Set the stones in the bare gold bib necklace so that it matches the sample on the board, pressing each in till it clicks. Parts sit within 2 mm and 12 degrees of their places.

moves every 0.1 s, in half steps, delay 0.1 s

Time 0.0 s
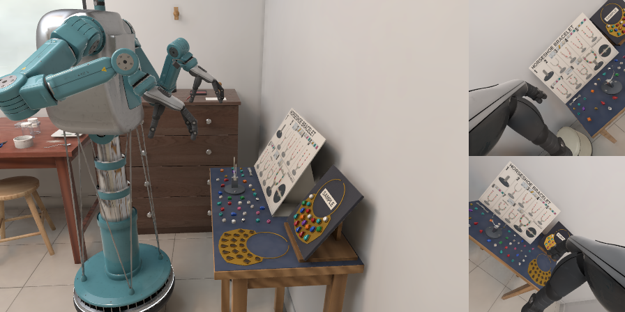C521 R457572473500600500600500504096t515488623i521606624m504606625e365543456 L472571586500600500400500496096t515512623i521394624m504394625e415573625

hold
L504500518
L509500544e505504535
L513502570e509506558
L517500585e513502576
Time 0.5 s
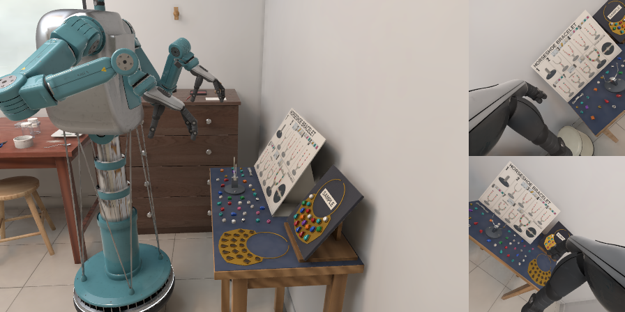C521 R457572473500600500600500504096t515488623i521606624m504606625e365543456 L473571591500600500400500496096t515512623i521394624m504394625e415573628

L520498598e514496595
L522498605e513488615
L524500614e509476631
L525500618e495476621
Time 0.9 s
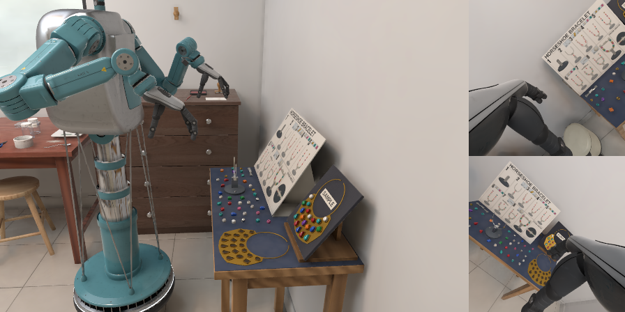C521 R457572473500600500600500504096t515488623i521606624m504606625e365543456 L477571613500600500400500496096t515512623i521394624m504394625e418573648

L523500616e481484594
L522500611
L519500607
L519500600
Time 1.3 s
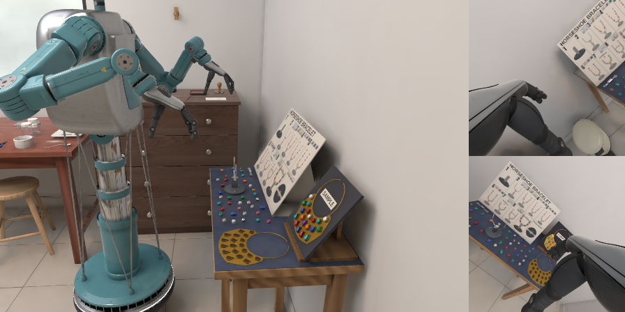C521 R457572473500600500600500504096t515488623i521606624m504606625e365544456 L483571637500600500400500496096t515512623i521394624m504394625e415569670

L518502589
L515500576
L510500550
L505500522
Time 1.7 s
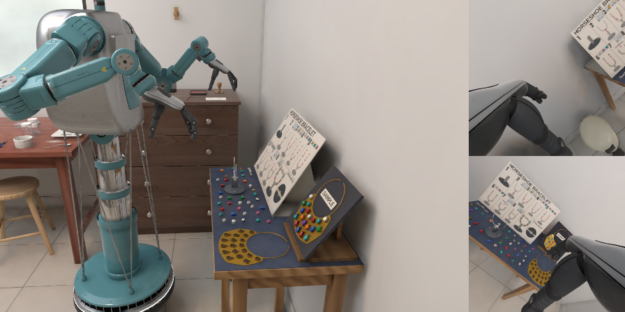C521 R457572473500600500600500504096t515488623i521606624m504606625e365543456 L486571656500600500400500496096t515512623i521394624m504394625e410566681

hold
hold
B500499500
B503491501
B508478503
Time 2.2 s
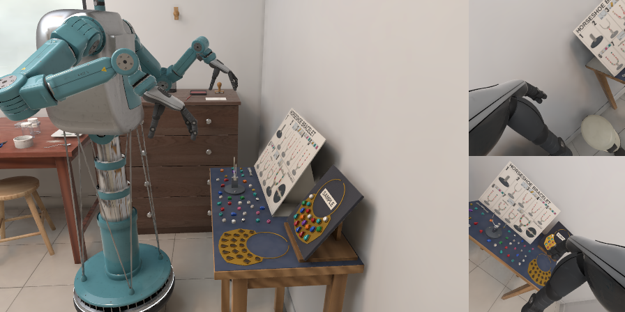C521 R457572473500600500600500504096t515488623i521606624m504606625e365543456 L486571656500600500400500496096t515512623i521394624m504394625e410565681

B512464505
B516454506
B518449507
B518448507
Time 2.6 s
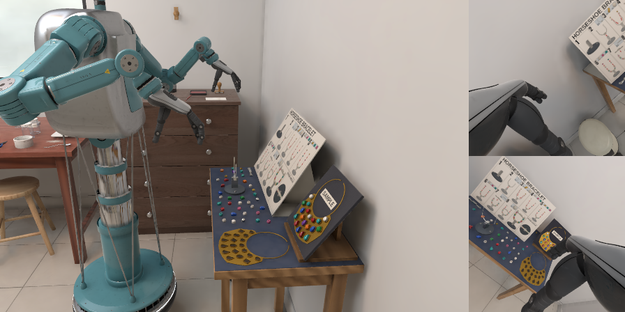C521 R464572460500600500600500505096t515488623i521606624m504606625e372543442 L491571644500600500400500495096t515512623i521394624m504394625e414565667

B517451507
B514459506
B510471504
B505485502
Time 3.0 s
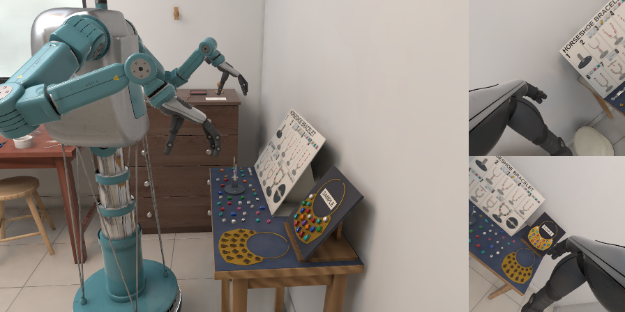C521 R475572440500600500600500508096t515488623i521606624m504606625e384543420 L498571624500600500400500493096t515512623i521394624m504394625e421565647

hold
hold
hold
hold
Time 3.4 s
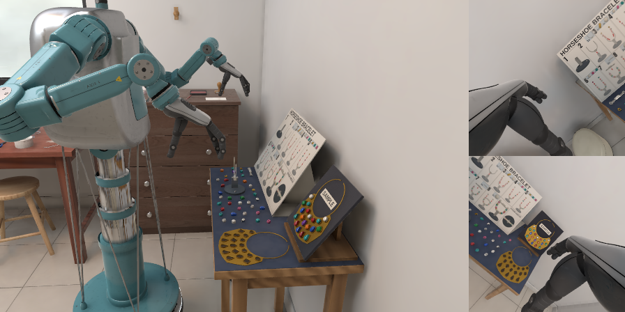C521 R476572438500600500600500508096t515488623i521606624m504606625e386543417 L499571622500600500400500492096t515512623i521394624m504394625e422565644

hold
hold
hold
hold
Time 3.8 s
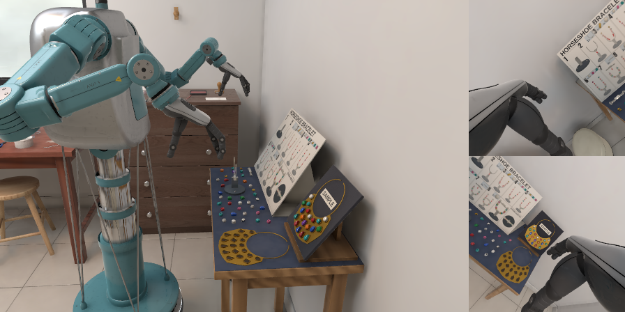C521 R477572438500600500600500508096t515488623i521606624m504606625e386543417 L499571622500600500400500492096t515512623i521394624m504394625e422565644

hold
R500504500 L500504500
R500512500e503524505 L500514500e499512502
R500526500e506546510 L500528500e503526503
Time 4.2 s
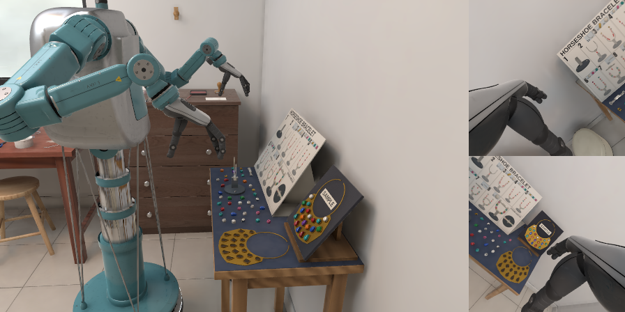C521 R477572438500600500600500508096t515488623i521606624m504606625e386544417 L499571621500600500400500492096t515512623i521394624m504394625e422566643

R502540501e505560512 L502540501e503540505
R502550501e503562511 L502548501e501544504
R500556500e501564513 L500556500e497548503
R500550500e503558511 L500550500e499546504
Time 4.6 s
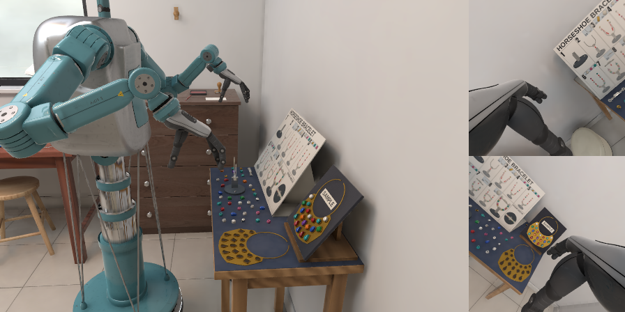C521 R477580438500600500600500508096t515488623i521606624m504606625e386555419 L500579621500600500400500492096t515512623i521394624m504394625e422573644

R500542500e504552507 L500542500e503544503
R500542500e504550507 L500544500e503544503
R500544500e504552507 L500544500499500502500e503544503
R500542500e504550507 L500542500e505542503
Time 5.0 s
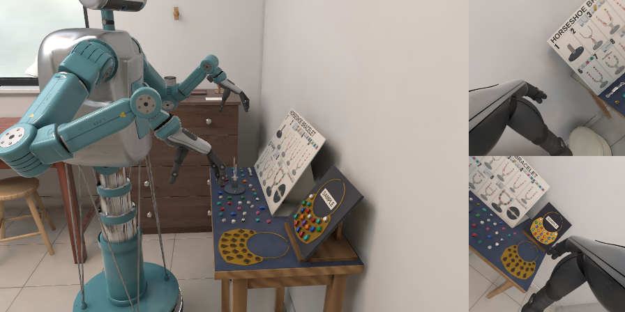C521 R477592438500600500600500508096t515488623i521606624m504606625e387570422 L499591621500600500400500492096t515512623i521394624m504394625e422585645

R500540500e505548505 L500538500e505542503
R500542500e504548507 L500542500e503544505
R500542500e504550507 L500542500e503544505
R500540500e504550507 L500540500e505544505
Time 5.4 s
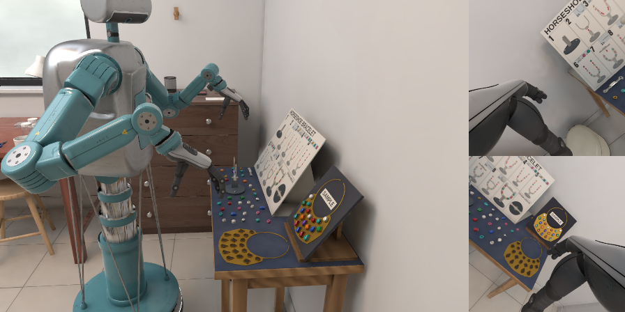C521 R477600438500600500600500508096t515488623i521606624m504606625e387578423 L499599621499600500400499492096t515512623i521394624m504394625e423592646

R500534500e507548506 L500534500e507542506
R500524500e507542504 L500524500501500498500e510534509
R498512499e505526503
hold
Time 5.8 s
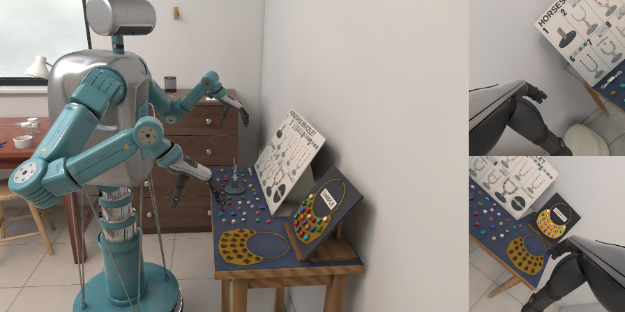C521 R477607438500600500600500508096t515488623i521606624m504606625e388588424 L499606621500600500400500492096t515512623i521394624m504394625e424601647

hold
R500502500 L498502499
hold
hold
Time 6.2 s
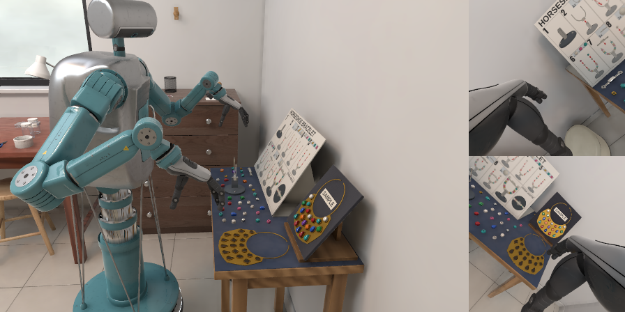C521 R477607438500600500600500508096t515488623i521606624m504606625e388589424 L499606621500600500400500492096t515512623i521394624m504394625e425602648

Ri499500500m500496500
Ri497500500m500476497
Ri496500500m501449480
Ri495500500m502444456
Rm502463456
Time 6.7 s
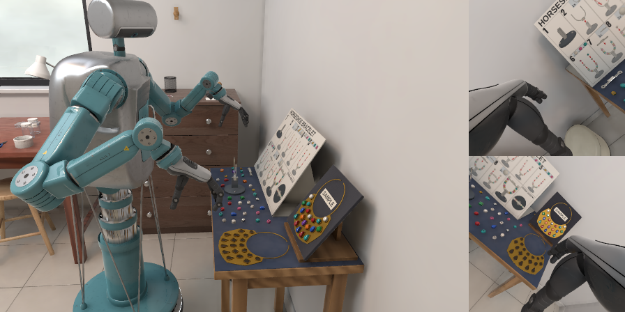C521 R477607438500600500600500508091t515488623i519606624m504582622e388589424 L499606621500600500400500492096t515512623i521394624m504394625e425602648

Rm501485471
hold
Rm500499494
hold
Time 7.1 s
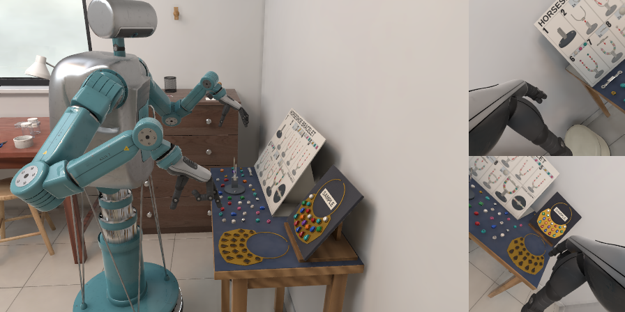C521 R477607438500600500600500508072t515488623i515605624m506544579e388589424 L499606621500600500400500492096t515512623i521394624m504394625e425602648

hold
R502504507t500503501i500492502
R504508516t500508502i500486502
R506512524500498500500t500511501i500484497
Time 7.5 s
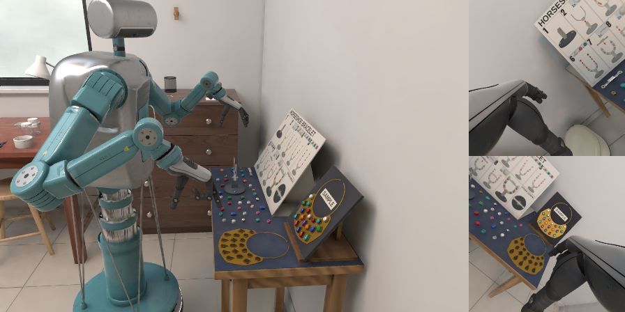C521 R477608439500600500600500508069t515489623i515602625m506544574e389589424 L499606621500600500400500492096t515512623i521394624m504394625e425602648

R508514531500496500500t500512500i500488494
R510518540500490500500t500510498i500490487
R511522546500486500500t500509493i501489485
R513524553500478500500t500511487i501489489
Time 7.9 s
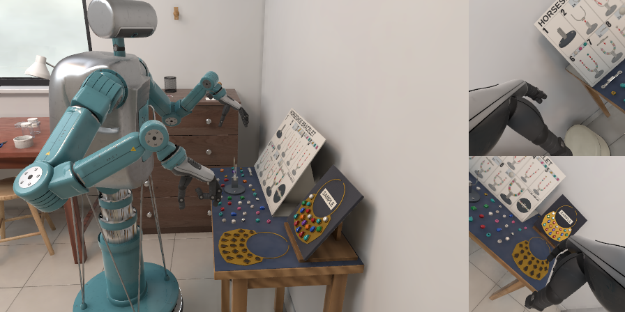C521 R479610445500600500599500512048t515502624i515585619m506544574e390589424 L499606621500600500400500492096t515512623i521394624m504394625e425602648

R514526557500474500500t500511484i501490494
R517530562502470501500t501511488i501491499
R516530564502468501500t501512493i501494499
R516530564502468501500t501511498i500495500
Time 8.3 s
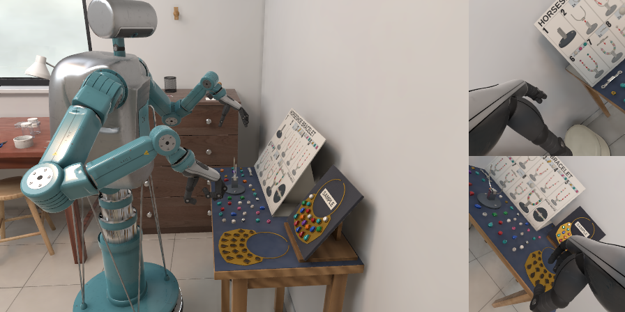C521 R482616457500600499596501529028t516515609i517572608m506544574e396589422 L499606621500600500400500492096t515512623i521394624m504394625e425602648

R516530564501470498500t501510499i500496500
R516530566501474498500t500501499i501495498m500500499
R518530567502480501500t499495500i500498500m501500500
R518532565502488501500t500499500i500499500m500500501e543534526
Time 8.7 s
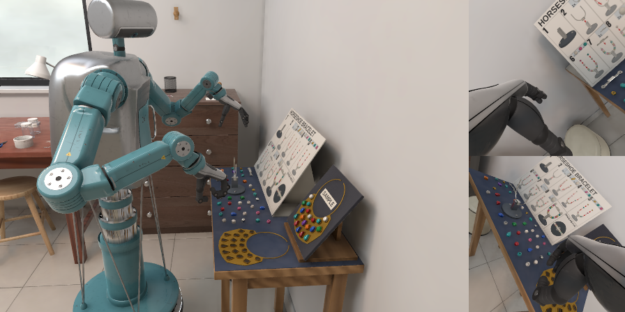C521 R485623471500600499587500550013t517527606i517566608m506544574e405589421 L499606621500600500400500492096t515512623i521394624m504394625e425602648

R516532564t501502500m500500501e533546538
R515532562t501504500
R515532560t500503499i500498499
R513532553t501509497i502491496m500500498
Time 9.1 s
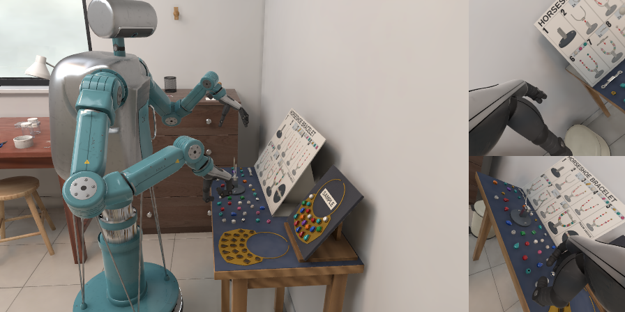C521 R489630486500600500584500554013t517526606i517565608m506544575e415599431 L499606621500600500400500492096t515512623i521394624m504394625e424602648

R511530544t500502500i500500501m500500499
R509528536t500503499i500498499
R507526527t500498502i499505502m500500501
R504524518
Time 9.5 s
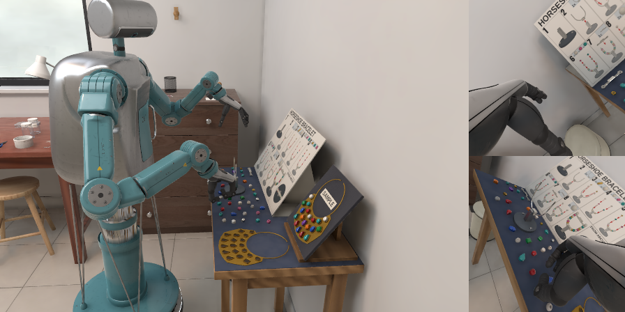C521 R491636494500600500584500554008t518530605i518562607m506544573e417604436 L499606621500600500400500492096t515512623i521394624m504394625e424602648

R500520508
R499510502t500499500
R500504500
hold
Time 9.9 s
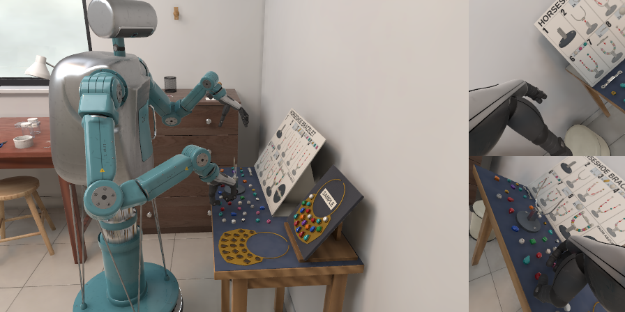C521 R492640497500600500584500554010t518529607i518565608m506543574e417606439 L499606621500600500400500492096t515512623i521394624m504394625e424602648

hold
hold
R498504499
R499510498
R499512498
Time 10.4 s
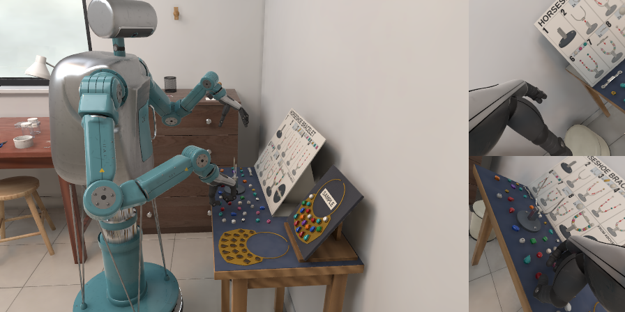C521 R492641496500600500584500554010t518529606i518565608m506543574e416606439 L499606621500600500400500492096t515512623i521394624m504394625e424602648

R501510498
R500510500
R500510500
R500510500
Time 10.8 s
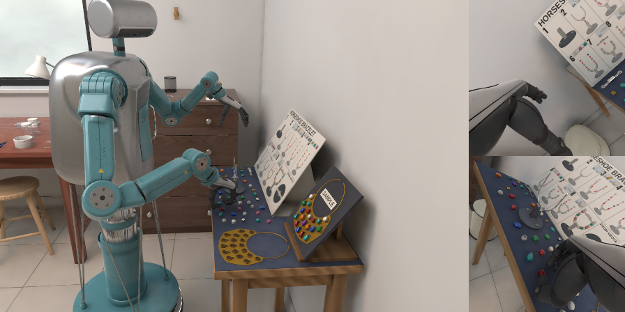C521 R492643496500600500584500554010t518529606i518565608m506543574e416606439 L499606621500600500400500492096t515512623i521394624m504394625e424602648

R500510500
R500508500
R500508500
R500510500
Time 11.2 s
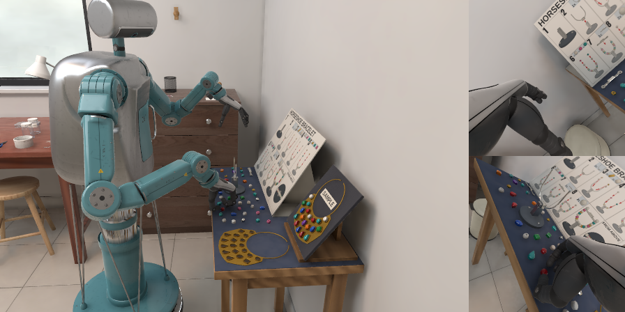C521 R492645496500600500584500554010t518529606i518565608m506543574e415606439 L499606621500600500400500492096t515512623i521394624m504394625e424602648

R500510500
R500510500
R500510500
R500500500
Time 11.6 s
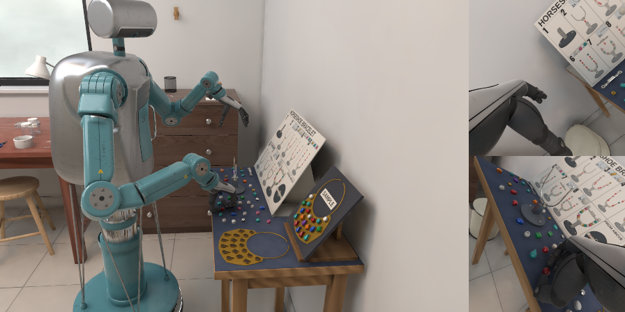C521 R492647496500600500584500554010t518529606i518565607m506543574e415607439 L499606621500600500400500492096t515512623i521394624m504394625e424601648

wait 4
Ri500501501
hold
R500498500t500505501i500496501
R500496500t500505500
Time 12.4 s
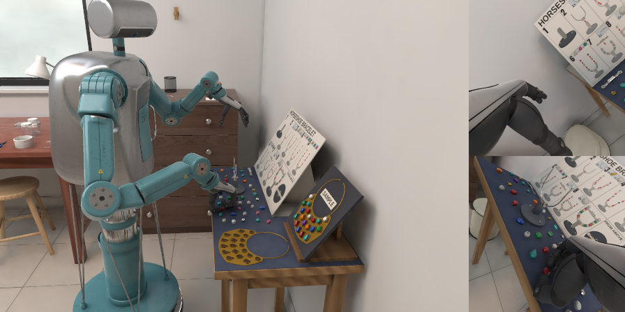C521 R492647496500600500584500554010t518529606i518565607m506543574e415607439 L499606621500600500400500492096t515512623i521394624m504394625e424602648

R501496498i500495500
Ri501494500
Rt500501500i501494500
Rt500501500i501495500
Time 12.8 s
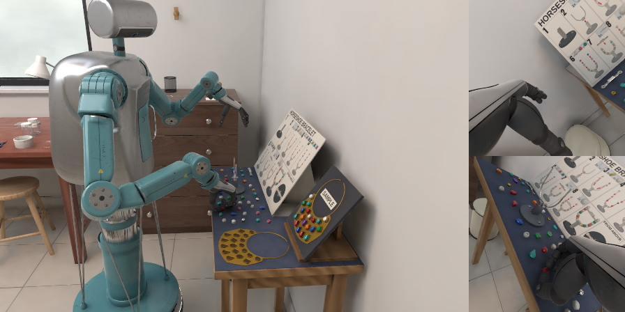C521 R492646496500600500584500554003t518534606i518560608m506543574e415606439 L499606621500600500400500492096t515512623i521394624m504394625e424602648

Rt500498500i500499499
Rt500501498i500498497m500500499
Rt500502498i500497497m500500497
Rt501504498
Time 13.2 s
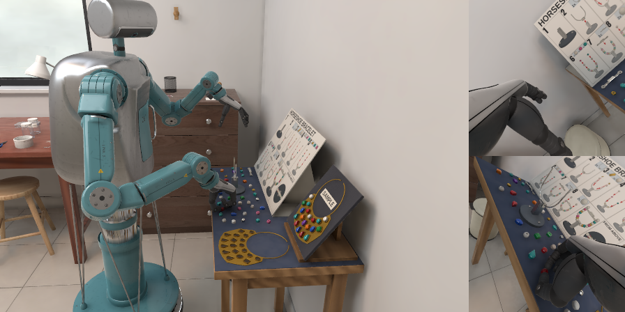C521 R492646496500600500584500554002t518533606i519557607m506544574e415606439 L499606621500600500400500492096t515512623i521394624m504394625e424602648

R500490500m500500497
R501474496i501496499m500500497
R508460477t500504498i501495498m500500497
R515456452t500505498i501494498m500500497
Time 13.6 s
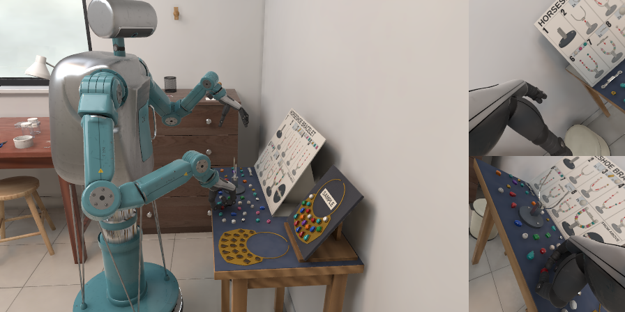C521 R492643496500600500584500554002t518534606i518557608m506544570e416606438 L499606621500600500400500492096t515512623i521394624m504394625e424602648

R524464424
R530476400500498500500t500506497m500500497
R534488387
R535494385500498500500e496452460
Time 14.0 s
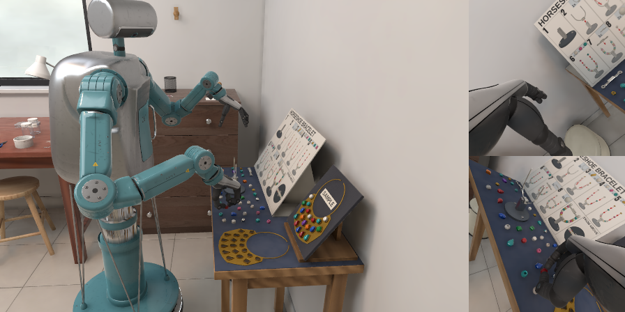C521 R496636481500600500584500554001t518534606i518557608m506544567e417597429 L499606621500600500400500492096t515512623i521394624m504394625e424602648

R536500386500496500500i501494497m500500497e499462471
R536504386e506468479
R532510393e510478486
R526516408m500501499
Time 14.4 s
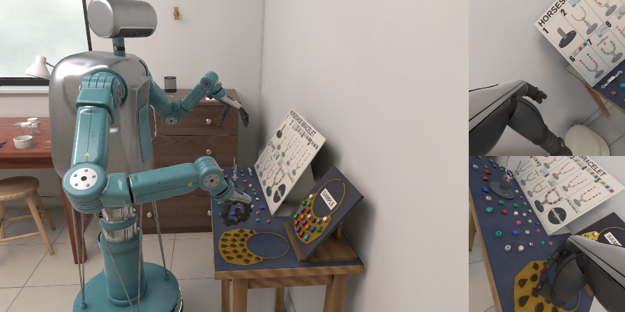C521 R504636456500600500583500556001t518534606i518557608m507544564e417588422 L499606621500600500400500492096t515512623i521394624m504394625e424601648

R519524435498498499500
R512530464
R504526485
R502512494
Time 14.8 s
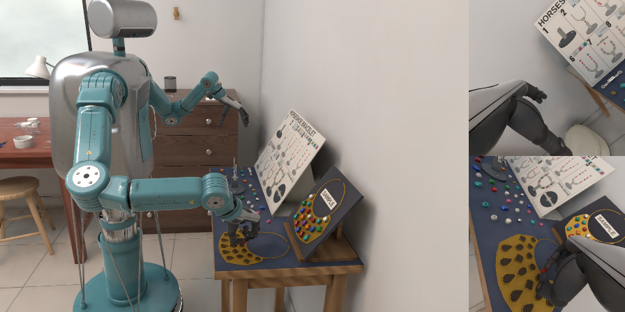C521 R508640441500600500582500557002t518534606i518557608m506545563e419587422 L499606621500600500400500492096t515512623i521394624m504394625e425602648

hold
hold
R500502500
R502508501
R503512503
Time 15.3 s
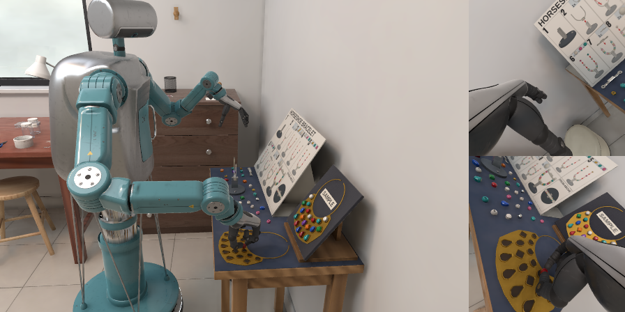C521 R508642440500600500582500557002t518534606i518557608m506545563e419588422 L499606621500600500400500492096t515512623i521394624m504394625e425602648

R501512502
R500510500
R500508500
R500506500
